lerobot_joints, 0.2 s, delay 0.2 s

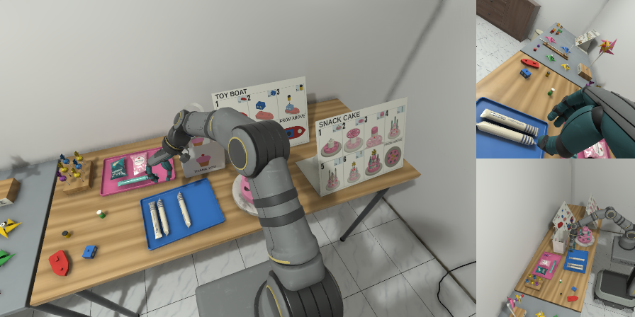R joints 1 45 19 78 32 54 -79, 514 220 177, -18 7 -98, 24 97 2, 24, tips 13 21 104, 18 57 105, 3 57 105. Torso joints 564. Base. Camera 14 133 774, 63 -22 -75, -33 -94 0
{"j1.pos": 0.8, "j2.pos": 44.9, "j3.pos": 18.8, "j4.pos": 78.5, "j5.pos": 32.2, "j6.pos": 53.9, "j7.pos": -78.8, "grip.pos": 29, "thumb_x.pos": 12.7, "thumb_y.pos": 21.2, "thumb_z.pos": 104.3, "index_x.pos": 17.8, "index_y.pos": 57.2, "index_z.pos": 105.3, "middle_x.pos": 3.3, "middle_y.pos": 57.5, "middle_z.pos": 105.2, "t1.pos": 563.9, "forward.pos": 0.0, "left.pos": 0.0, "turn_left.pos": 0.0}

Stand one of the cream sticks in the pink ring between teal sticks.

{"j1.pos": -14.5, "j2.pos": 61.7, "j3.pos": 15.7, "j4.pos": 61.9, "j5.pos": 19.2, "j6.pos": 49.9, "j7.pos": -83.1, "grip.pos": 29, "thumb_x.pos": 12.8, "thumb_y.pos": 20.9, "thumb_z.pos": 104.4, "index_x.pos": 17.8, "index_y.pos": 57.7, "index_z.pos": 105.3, "middle_x.pos": 3.3, "middle_y.pos": 57.9, "middle_z.pos": 105.2, "t1.pos": 563.9, "forward.pos": 0.0, "left.pos": -0.1, "turn_left.pos": 0.0}
